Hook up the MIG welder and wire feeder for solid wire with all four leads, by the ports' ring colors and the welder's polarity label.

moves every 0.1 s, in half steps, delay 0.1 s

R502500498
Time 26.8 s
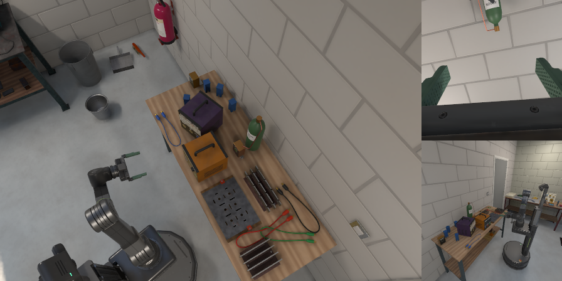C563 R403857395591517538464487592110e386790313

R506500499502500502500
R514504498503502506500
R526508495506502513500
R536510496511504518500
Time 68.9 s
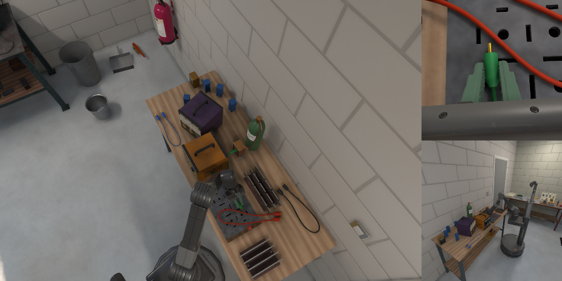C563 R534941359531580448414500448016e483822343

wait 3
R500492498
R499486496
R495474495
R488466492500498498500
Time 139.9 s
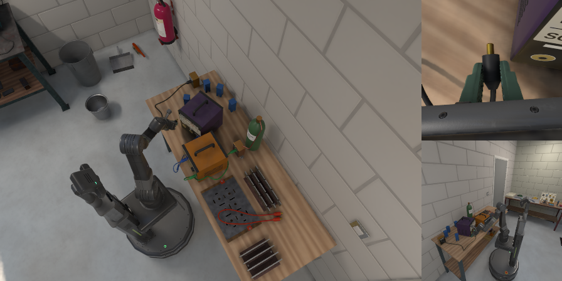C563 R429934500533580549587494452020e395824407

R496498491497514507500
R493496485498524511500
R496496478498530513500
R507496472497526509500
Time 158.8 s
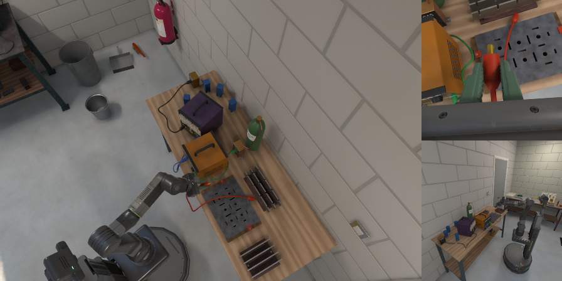C563 R482871370562575524530506405020e381822293

R432556539504502501500
R432554540
R432556540503502504500
R434556540503502504500
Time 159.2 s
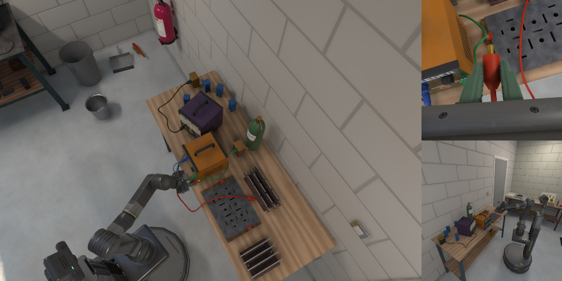C563 R467884379562575525528508404020e381822290

R436556540502502502500
R440560541502502502500
R448564542503502504500
R460570540503502504500
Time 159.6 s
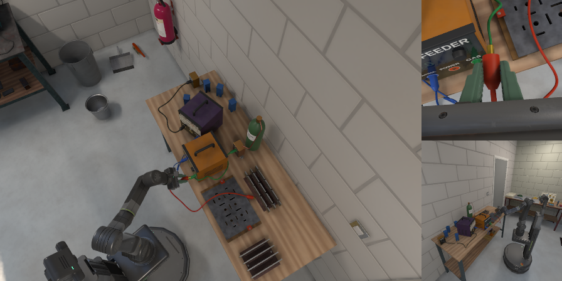C563 R454896388561575524526510404020e384821294

R472574537501502504500
R484576535501502506500
R491572532501502506500
R496564525
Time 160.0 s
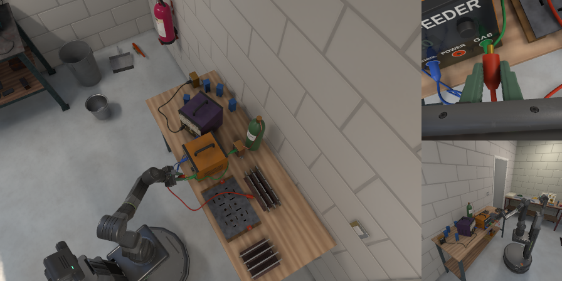C563 R449912396559577524524512404020e387822306

R500552520501500504500
R500536514
R501522508
R500510502500500502500
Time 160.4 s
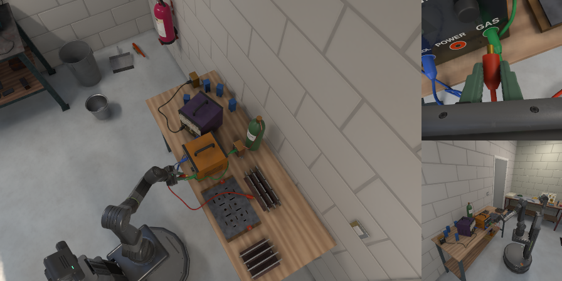C563 R448922400558578524523512403020e389823317

hold
R500498498
hold
hold
hold
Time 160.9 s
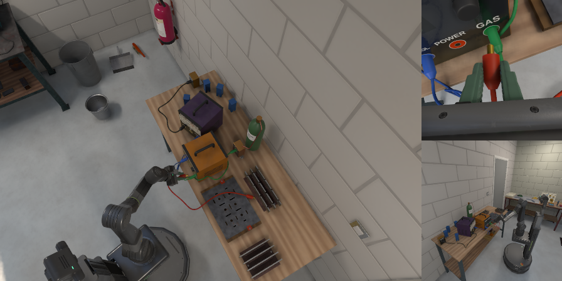C563 R448923400557578524523512403020e389823318

R501504506500496498500
R500512514497492496500
R503522526495488497500
R502528534493482495500
R503532538493480493500
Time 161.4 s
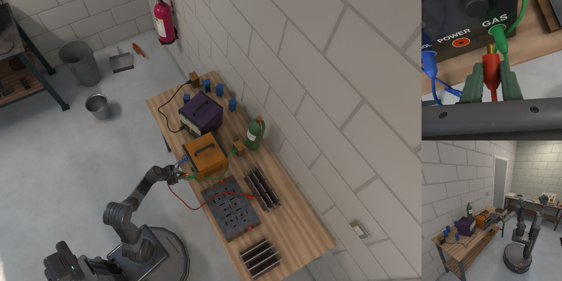C563 R449926403558578525528510405020e390824322

R503530538493480493500
R504528536493482495500
R503524530495484495500
R503516520497488496500
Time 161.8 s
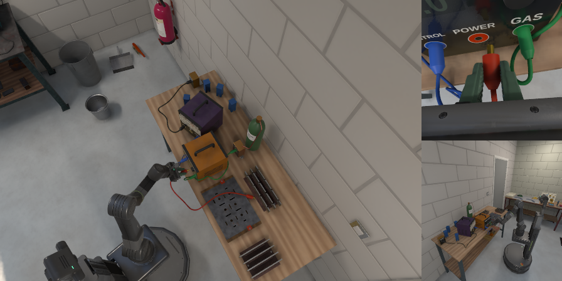C563 R449933412558577529542502409020e393827332

R504506509498494498500
R505500505
R509500505
R513498504
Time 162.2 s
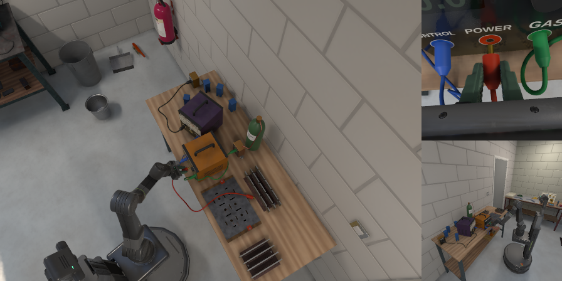C563 R450935415557576530547500412020e394828335

R515498505
R515498505502500500500
R518498507502500498500
R520498509
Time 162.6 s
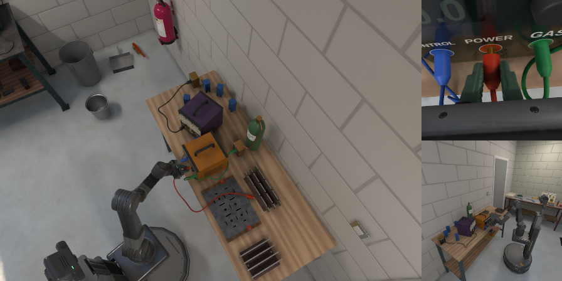C563 R453935417557576531547500412020e396829337

R520498509502500498500
R520498509
R518498509
hold
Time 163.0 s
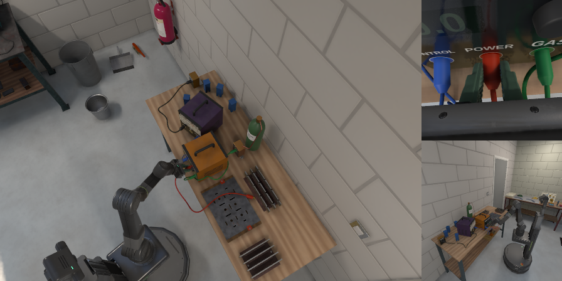C563 R455935418557576531547500412020e396829338

hold
R509498505
R500498500503500495515
hold
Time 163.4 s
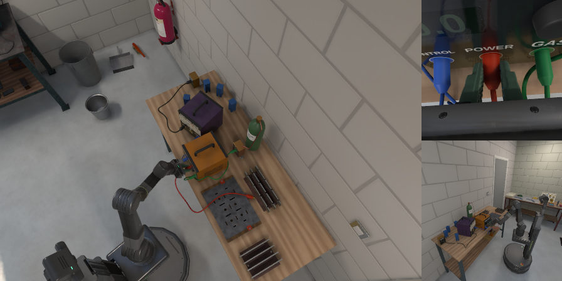C563 R455935418557576531547500412020e396829338

hold
R502498500
hold
hold
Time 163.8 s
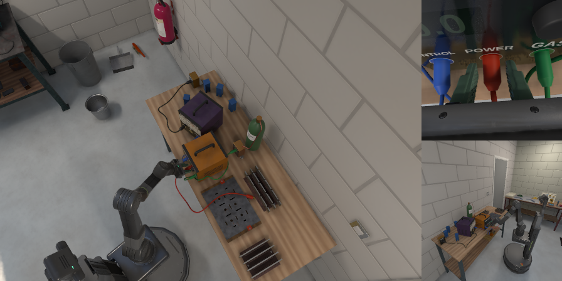C563 R455935418558575531547500412035e397829338

hold
R497494496
R495486495
R492478489
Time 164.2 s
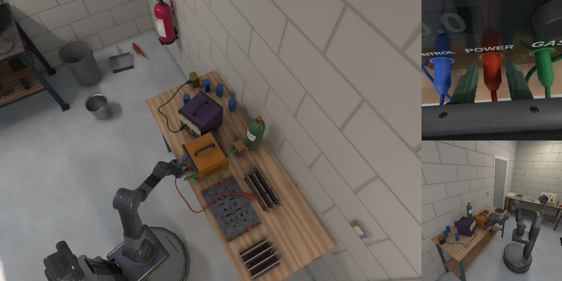C563 R455935418559575531547500412035e396829338

R490472479
R492464465498500502500
R498458452498502502500
R509456435499504504500
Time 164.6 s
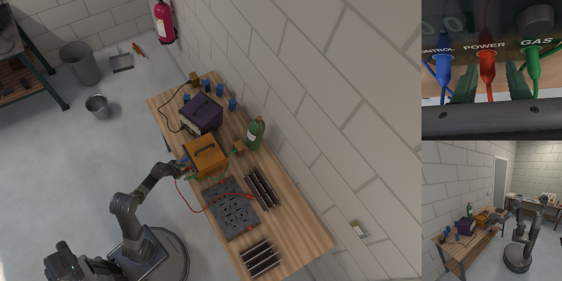C563 R453929414558575531547500412035e394826331

R521460421497506505500
R535466409497508505500
R544472405497510505500
R557480409497512507500
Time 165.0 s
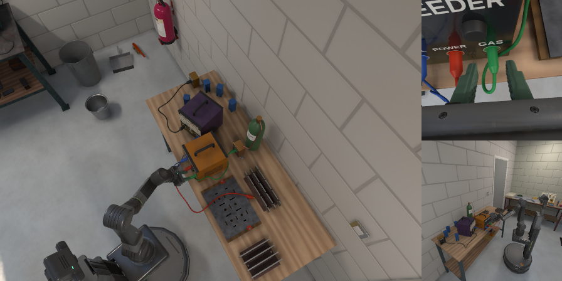C563 R457921398557577528544500410035e391823315

R569490419497514505500
R582498435498514502500
R591504449498512502500
R600512468498510502500
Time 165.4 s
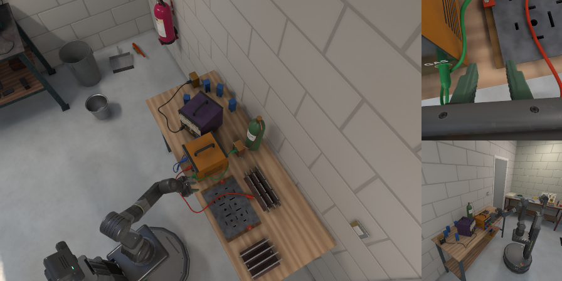C563 R472918381556580522536500407035e391822308

R608516481498510502500
R614520490498508500500
R615522496500508500500
R615524496500508500500
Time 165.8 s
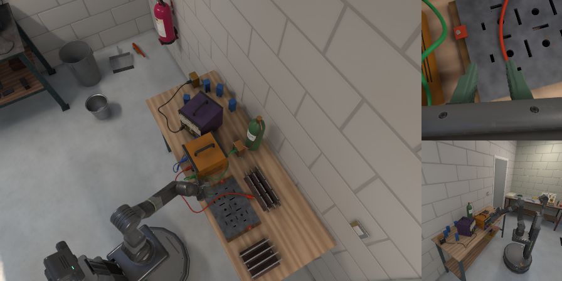C563 R494921376556581518530500405035e401824317

R615522496500508498500
R617522497500508498500
R615522498500508500500
R609522497500506500500
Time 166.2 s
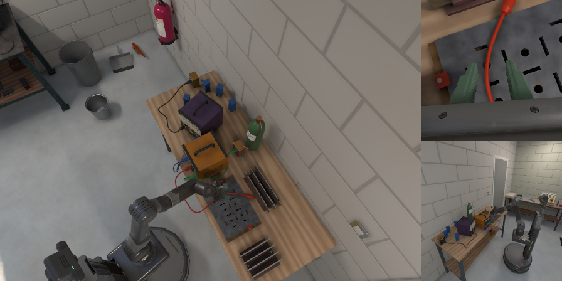C563 R518926375556581514524500403035e418830327

R599520497500506500500
R582516496500506498500
R566512496500504498500
R544506498500502500500
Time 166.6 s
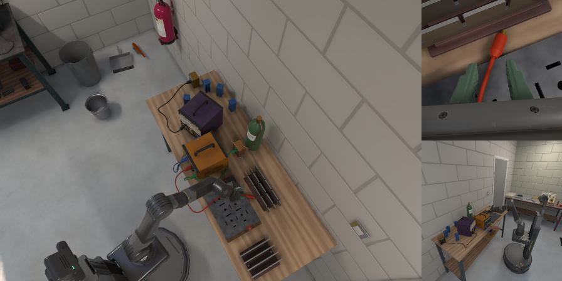C563 R541931374556582511519500402035e436840334

R528504499500502500500
R512500498
R502500500
hold
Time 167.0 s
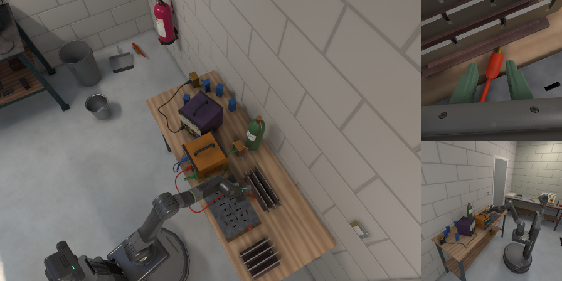C563 R547932374556582511518500402035e439842335

R498498500
hold
hold
hold
R498496498
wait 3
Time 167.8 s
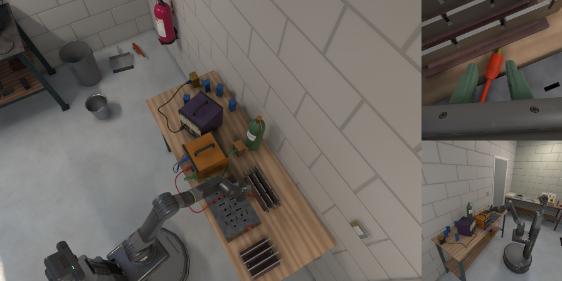C563 R547932374557582511518500402035e438842335

R502504500499504504500
R506512499498508511500
R512524500497512519500
R516532499496514525500
R514536501496514525500
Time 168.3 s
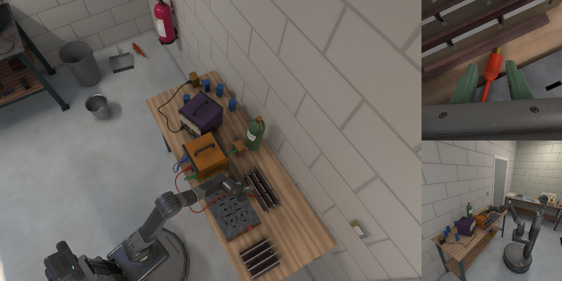C563 R549935374551586507513500401035e442846337

R510536500500512520500
R506532499500506510500
R504526497499502504500
R500516500
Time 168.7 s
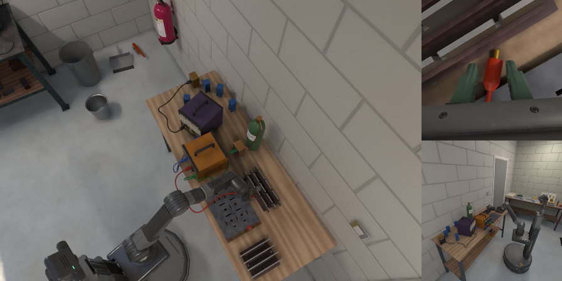C563 R551943374538592502505500400035e450853341

R500508500
R498504498
hold
hold
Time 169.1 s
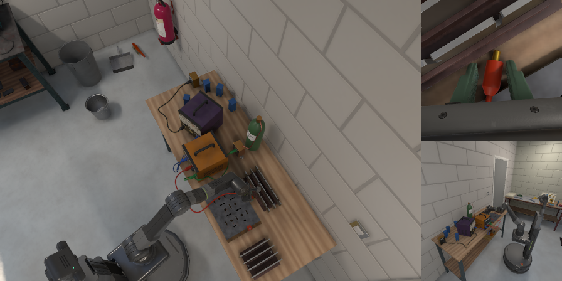C563 R552945374537593501505499400035e451855341

R498498500500500500465
hold
hold
hold
hold
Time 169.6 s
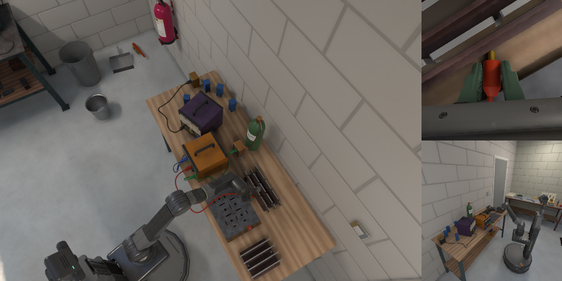C563 R552945374537593501505499400021e451855341

hold
hold
hold
R500498500
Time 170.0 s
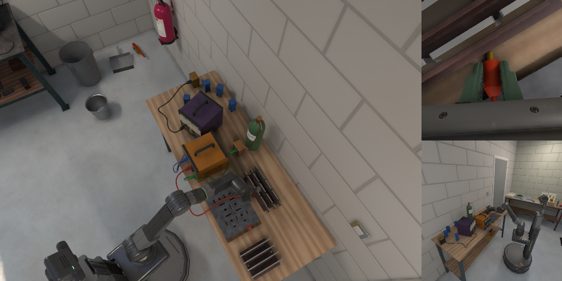C563 R552945374537593501505499400020e451855341

R500492500
R498484498
R494472501502500498500
R486462502
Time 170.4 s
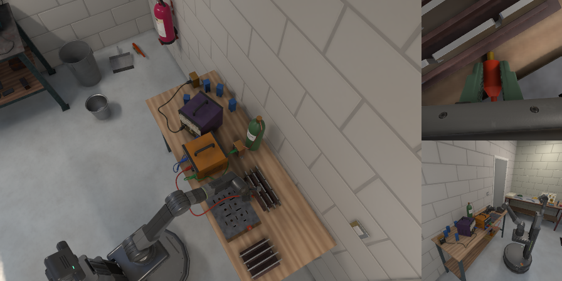C563 R552943374537593501505499400020e451854341

R473446507499498496500
R461436511499496494500
R446426516501496492500
R436422519500496490500
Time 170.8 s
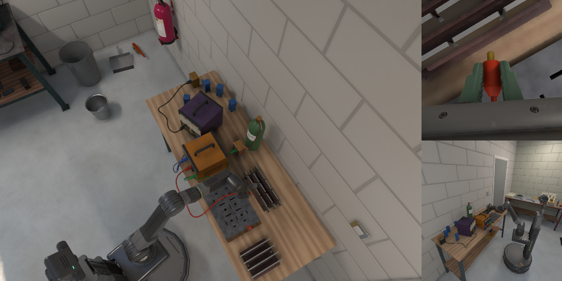C563 R546932376541591502507500400020e444848339

R425416521500494488500
R419418525500492488500
R415418525502492489500
R415420527502494489500
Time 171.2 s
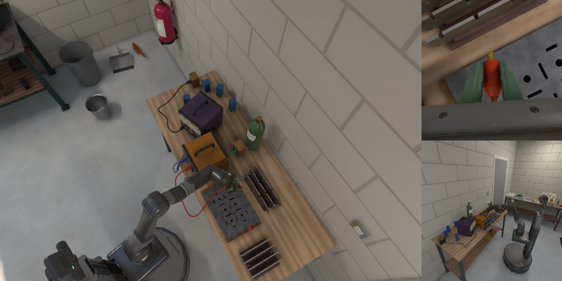C563 R530915381549587505511499401020e428837334

R414422531500494490500
R413428536500492490500
R412434542501490492500
R411440546501490494500
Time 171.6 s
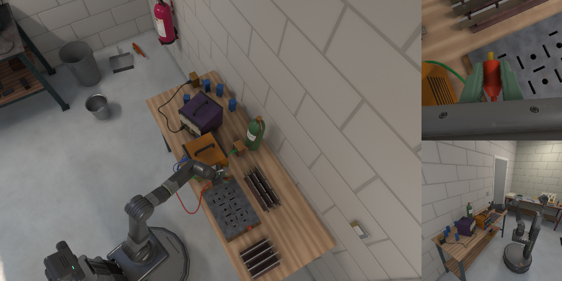C563 R511899388555583508517499401020e412829328

R410446553501490496500
R409450557502490498500
R407452559502490498500
R407456561500490498500
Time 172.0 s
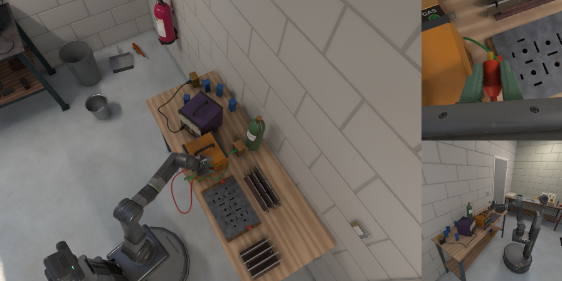C563 R489886402558581514525499403020e399825323

R410460565500488498500
R413468568502488498500
R420480573503490495500
R425492578503490493500
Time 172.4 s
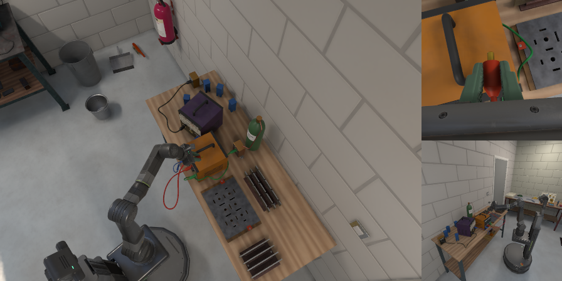C563 R472880414558579518532499405020e395825323

R430506586503488491500
R433514589503488491500
R438524594505488491500
R440530596504488489500
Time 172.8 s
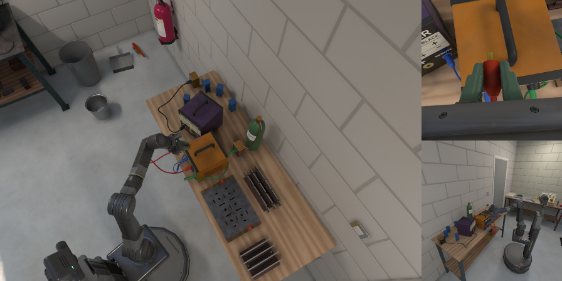C563 R457882433561575524539498408020e392827332

R445534593504488489500
R453540590506488491500
R468550581506488491500
R482562570505488491500
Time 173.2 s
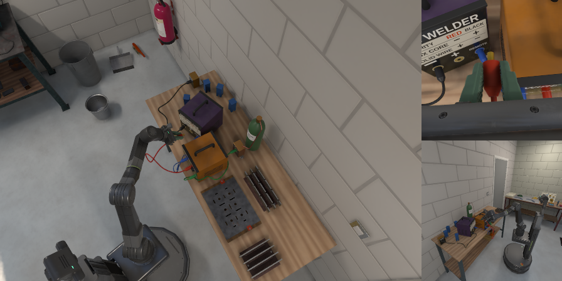C563 R446890454565569532546498411020e390832345

R500574559505488491500
R515584550505490493500
R525590540505490495500
R530588533503490495500
